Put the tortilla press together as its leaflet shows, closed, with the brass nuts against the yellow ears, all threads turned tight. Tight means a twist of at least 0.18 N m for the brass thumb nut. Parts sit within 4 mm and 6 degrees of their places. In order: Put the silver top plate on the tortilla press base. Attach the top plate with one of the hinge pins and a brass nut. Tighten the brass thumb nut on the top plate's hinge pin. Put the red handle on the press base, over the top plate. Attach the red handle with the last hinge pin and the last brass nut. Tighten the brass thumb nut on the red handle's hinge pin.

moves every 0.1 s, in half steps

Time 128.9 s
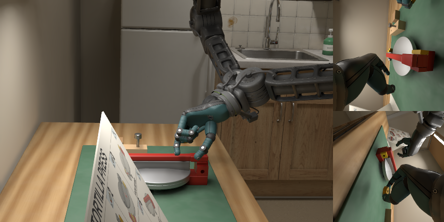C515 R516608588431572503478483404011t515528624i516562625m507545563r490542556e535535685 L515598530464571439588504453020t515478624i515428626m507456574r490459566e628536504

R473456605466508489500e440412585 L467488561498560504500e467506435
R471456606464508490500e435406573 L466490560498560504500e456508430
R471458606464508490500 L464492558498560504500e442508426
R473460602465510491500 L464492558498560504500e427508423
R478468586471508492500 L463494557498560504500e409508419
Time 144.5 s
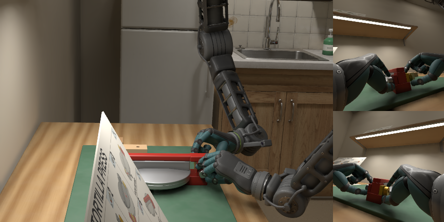C515 R525614554450550429435424492020t515522624i515569626m507544565r490542557e541551654 L527613536436545562561579506015t515475624i516433626m507456565r490458557e602536471

Rt500501500m499499508r500497507 Lt500503500i499497500m499501509r500502508
R500502500498500501500m499500506r500499506 L500500500500500497500
R502502503496502508500m500500504r500500505 L497500500500498480500t500501500m500500503r500500504
R502504503494504515500m500500502 L494498499501498459500t500499500i500501500m500500502r500500503
R504504502496504511500m500500502 L493496498502498440500m500500502
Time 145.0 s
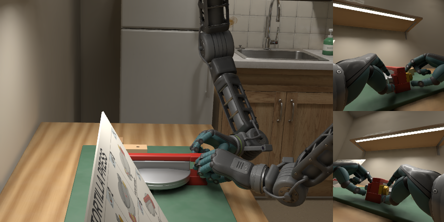C515 R525614555446544428441420495019t515523624i515571626m506543573r490540566e541552651 L527613536446557562576564507017t515477624i515432626m506457572r490459566e604532468

L492496496500500429500t500497500
L493496501501500436500t500498500m500499502
R498500501 L496498501501500449500
L496500501501500456500e519486498
L492498506500500462500
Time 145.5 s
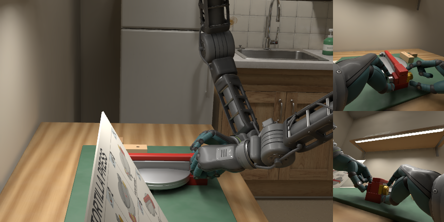C515 R525614555445544429441419496019t515523624i515571626m506543574r490540566e542552650 L526613536481576562598519507015t515474624i515432626m506456574r490459566e609523461

L490496510502502473500
L502500503502500480500
L502502493501500484500e570524593
L504504492499498483500
L496502495498498484500
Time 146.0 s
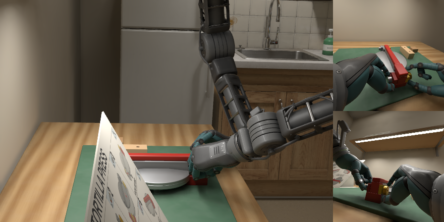C515 R525614555445544429441420496019t515523624i515571626m506543574r490540566e542552650 L526613536495578563600501507015t515475624i515432626m506456574r490459566e625529481

L496502495498498484500
L499502498501500484500
L496500498501500484500
L494498499501500484500
L497500500501500484500
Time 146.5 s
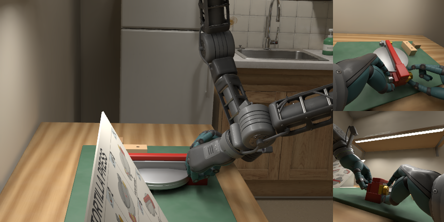C515 R525614555445544429441420496019t515523624i515571626m506543574r490540566e542552650 L526613535506577563599486508015t515474624i515432626m506456574r490459566e626532488

L496500498500500477500
L493500501500500464500
L493500501500500467500
hold
hold
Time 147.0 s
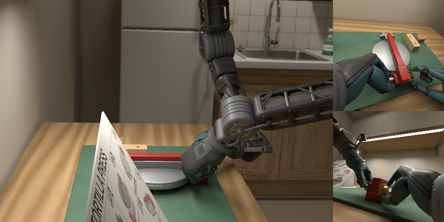C515 R525614555445544429441420496019t515523624i515571626m506543574r490540566e542552650 L525613535522575563594466508015t515474624i515432626m506456574r490459566e621537490

L501500502
hold
hold
Rt500502500i499497500 Lt500498500i500504500
Rt500504500i499495500 Lt500495500i500506500
Rt500504500i500494500 Li500506500
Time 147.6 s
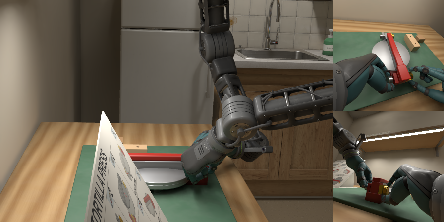C515 R525614555445544429441420496016t515525624i515569626m506543574r490540566e542552650 L525613535522575563594466508012t515473624i515435626m506456574r490459566e621537490

Rt500504500i500494500 Lt500495500i501507500
Rt500504500i501494500 Lt500501500i501507500
Rt500501500i500497499 Lt501495499i501506498
Rt501509498i502490497m500500498r500500499 Lt501487496i502512495m500500497r500500497
Rt502516495i503483494m500500497r500500497 Lt502478493i503517493
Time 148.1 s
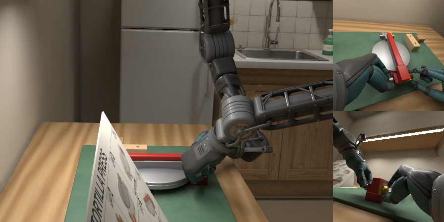C515 R525614555445544429441419496012t515527625i515564625m506543574r490540566e542552650 L525613535522575563594466508008t515471625i516441625m506456574r490459565e621537490

Rt502520493i503481493m500500497 Lt502478493i503518493m500500497r500500497
R499498498500500487500m500500497r500500497 L501500502500500513500m500500497r500500497
R496496498503500468500t502520494i503481493m500500497r500500497 L504498502497502532500m500500497
R497496500503500462500m500500497 L507498502498502540500i503519493m500500497r500500497
R497496500503500465500m500500497r500500497 L505500504497500535500m500500497r500500497
